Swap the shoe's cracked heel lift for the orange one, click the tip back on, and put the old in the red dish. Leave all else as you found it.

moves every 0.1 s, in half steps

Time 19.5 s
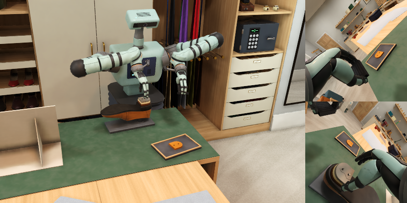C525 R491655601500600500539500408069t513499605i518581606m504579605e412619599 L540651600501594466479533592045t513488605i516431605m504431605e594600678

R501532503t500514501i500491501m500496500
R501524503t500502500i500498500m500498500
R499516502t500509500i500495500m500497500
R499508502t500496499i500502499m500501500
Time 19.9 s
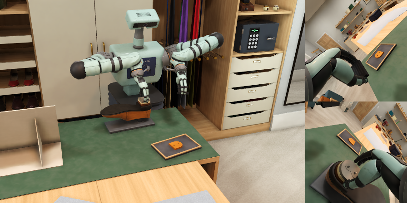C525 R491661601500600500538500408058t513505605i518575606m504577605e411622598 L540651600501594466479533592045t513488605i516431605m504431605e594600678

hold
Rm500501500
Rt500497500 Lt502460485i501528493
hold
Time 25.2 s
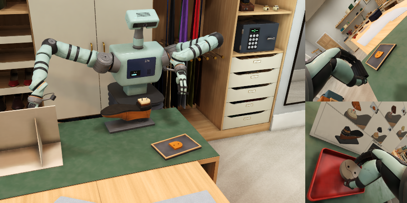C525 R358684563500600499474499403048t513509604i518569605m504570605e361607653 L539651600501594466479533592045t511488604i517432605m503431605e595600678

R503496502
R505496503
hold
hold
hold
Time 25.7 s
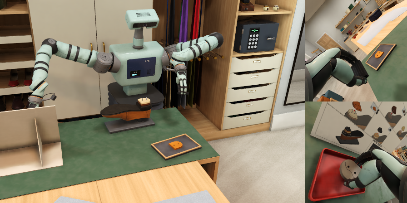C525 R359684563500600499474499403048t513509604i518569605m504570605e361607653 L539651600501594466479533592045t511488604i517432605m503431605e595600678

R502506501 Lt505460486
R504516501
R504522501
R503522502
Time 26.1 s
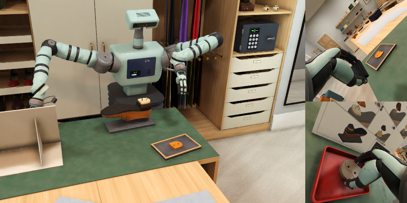C525 R359689563500600499474499403048t513509604i518569605m504570605e361608651 L539651600501594466479533592045t512488604i517432605m503431605e595600678

R503520502500500500500
R503518502
R502512504
R501504503
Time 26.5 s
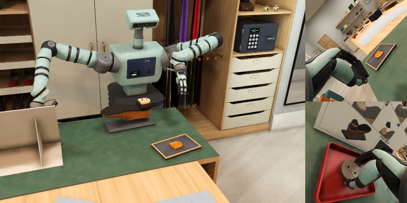C525 R360693563500600500474500403048t513509604i518569605m504570605e361609649 L539651600501594466479533592045t512488604i517432605m503431605e595600678

R501500503
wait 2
Rt500511499i499493499m500496499
R501500503t500504500i500498500m500499500
R501498503t500499500i500501500m500501500 Lt506460485m500515496
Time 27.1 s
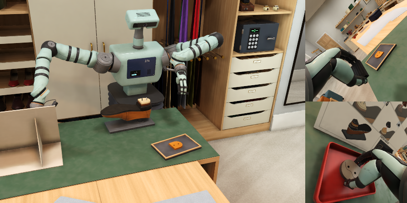C525 R360693563500600499474499403049t513509604i518570605m504570605e361609648 L540651600501594466479533592045t512488604i517432605m503431605e595600678

R501494503i500501500m500502500
R501478503t500498500i500502500m500502500
R502456501t500498500i500502500m500503500
R509438501t500494500i500505500m500505500
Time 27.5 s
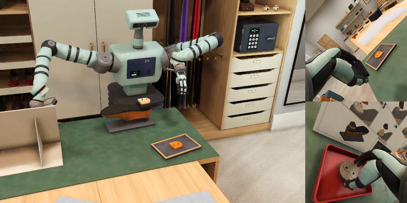C525 R360689563500600500474500403053t513506604i518572605m504572605e361608650 L539651599501594466479533592044t515488605i517432605m503431605e595600678

R517428500497498501500t500493500i500507500m500507500
R539430492493496500500i500506500
R564436483488492499500e497500508 Lt502460486
R582444478484490502500e498506499
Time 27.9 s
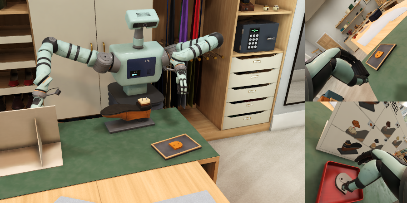C525 R368674561500600494477495403066t513500604i518578605m504579605e361606654 L540651600501594466479533592044t515488605i517432605m503431605e595600678

R591452477483488500500
R592454478483488500500
R592452478483488500500
R592454478481488499500
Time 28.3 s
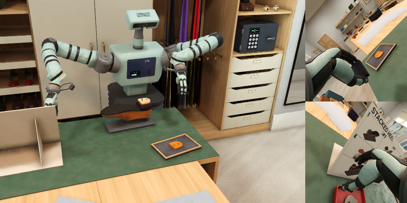C525 R388664555500598482486482403067t513499604i518579605m504579605e361606652 L539651600501594466479533592044t514488605i517432605m503431605e595600678

R593454476481488499500 Lt501460486
R593454476483488500500
R595456477483488500500
R595460477484488502500
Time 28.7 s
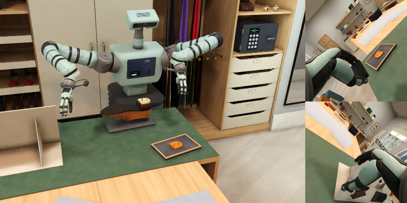C525 R409655549502595469495469405067t513499604i518579605m504579605e363609643 L539651600501594466479533592045t512488604i517432605m503431605e594600678

R596464480484488502500
R599470482487486501500
R600476483490486500500e536518433
R603480483492486502500
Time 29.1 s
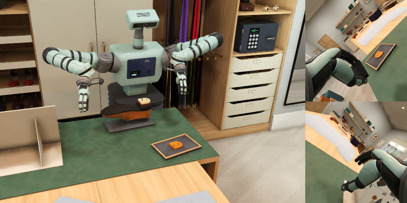C525 R430649543504592461504461408067t513499604i518579605m504579605e369614629 L539651600501594466479533592045t512488604i517432605m503431605e594600678

R604486486493486503500
R604496488496486502500
R604500488501486503500
R603506490503486502500
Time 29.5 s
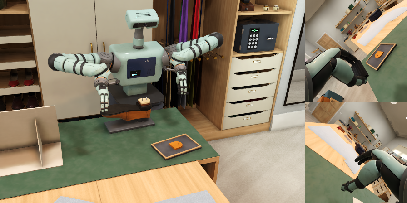C525 R453648540506591460514459410067t513499604i518579605m504579605e381618615 L539651600501594466479533592045t512488604i517432605m503431605e594600678

R604514493505486503500
R603522497507486504500
R600526498508486503500
R597532500511486505500
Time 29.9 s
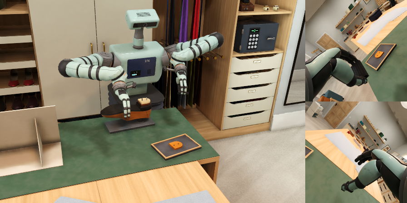C525 R476653538507594466525465410067t513499604i518579605m504579605e397622603 L540651600501594466479533592045t512488604i517432605m503431605e594600678

R595536502514486505500
R594540503514488505500
R594544503516488506500
R593546502518488505500
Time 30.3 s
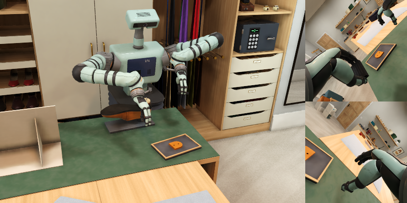C525 R497663539505597478535477409067t513499604i518579605m504579605e416625597 L540651600501594466479533592045t512488604i517432605m503431605e594600678

R592548504517488504500 Lt505460486
R592546504516488506500
R590544503516488506500
R582540504514488505500
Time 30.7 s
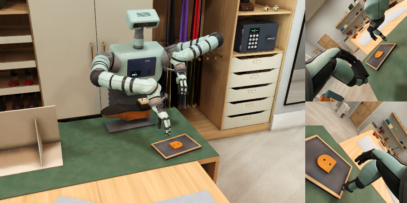C525 R518673539502600492544492411067t513499604i518579605m504579605e439630596 L540651600501594466479533592045t513488605i517432605m503431605e594600678

R568536503512490503500
R550526500509494501500
R535518502506496502500
R515508503
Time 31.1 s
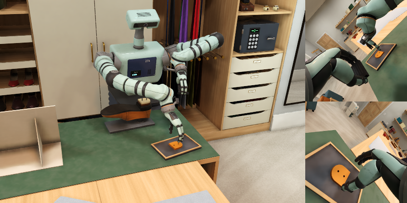C525 R531680540499600500549501413067t513499604i518579605m504579605e456634600 L540651600501594466479533592045t513488605i517432605m503431605e594600678

hold
R494496501499500497500
hold
R496498502t500501500i500499500
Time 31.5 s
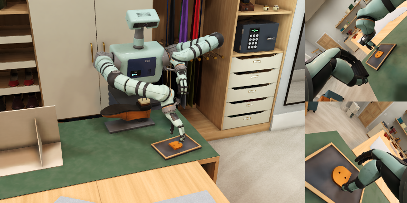C525 R531681540500600500550500413067t513499604i518579605m504579605e456634600 L540651600501594466479533592045t513488605i517432605m503431605e594600678

R498508503t500506500i500496500m500498500
R495520504t500502500i500498500
R494530506
R494534506i500501500
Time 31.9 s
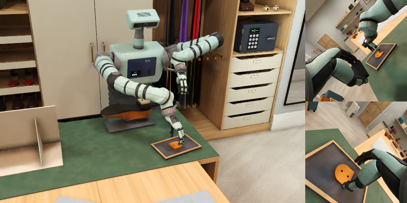C525 R531685540500600500550500413062t513502604i518576605m504577605e455637600 L540651600501594466479533592045t513488605i517432605m503431605e594600678

R494530506
R495524504
R496518502
R498510503
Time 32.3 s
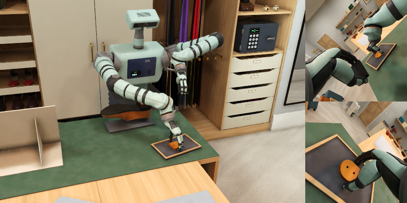C525 R530692540500600500550500413063t513502604i518577605m504577605e455640600 L540651600501594466479533592045t513488605i517432605m503431605e594600678

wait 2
Rm500500501
hold
Rt500503500i500496500m500497501
Rt500505500i500494500m500495500
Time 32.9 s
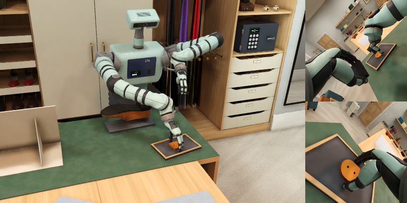C525 R530692540500600500550499413061t513503604i518575605m503577605e455640600 L540651600501594466479533592045t513488605i517432605m503431605e594600678

R498502503t500505500 Lt503460486
Rt500505500i500494500m500495500
Rt500505500i500495500m500495500
Rt500505500i500495500m500495500
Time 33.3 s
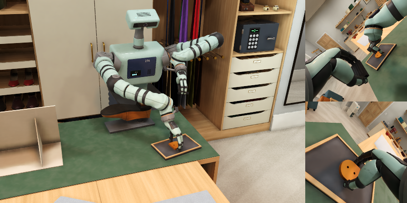C525 R530692540500600500550500413053t513506604i518570605m503573605e455640601 L540651600501594466479533592045t512488605i517432605m503431605e594600678

Rt500505500i500498500m500495500
Rt500501500i500499500m500495500
Rm500495500
hold
Rt500505500i500498500m500500501
Rt500510500i500494500m500499500
Rt501516499i500491500m500497500
Rm500496500
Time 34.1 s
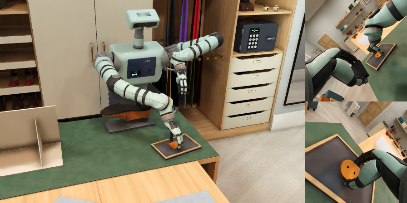C525 R530692540500600500550500413048t513509605i518569606m503570605e455640601 L540651600501594466479533592045t512488605i517432605m503431605e594600678

R498500503i500490499m500495499
R498490503m500494499
R498476503
R498454503
R496436507498500499500
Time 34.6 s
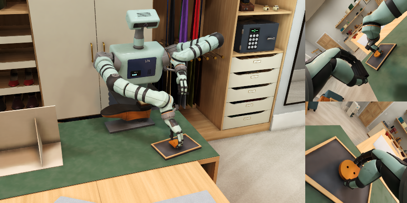C525 R530687540500600500550500413048t513508605i518568605m503569605e455637600 L540651600501594466479533592045t512488605i517432605m503431605e594600678

R490418515495500497500
R484408523493502493500e461462486
R475408534490502491500
R468410544485502487500
